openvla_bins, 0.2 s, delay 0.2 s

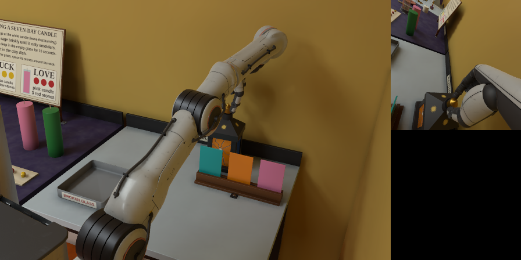R 117 -85 1431, -4 89 45, -63 -38 68, 10, tips 22 45 177, 23 89 178, 10 64 89, -14 61 79, -31 59 72. Base. Camera 1667, 4 -89 -45

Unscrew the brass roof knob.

128 128 128 126 157 143 28 128 126 128 128 129 128 128 128 128 128 128 128 128 128 128 128 128 128
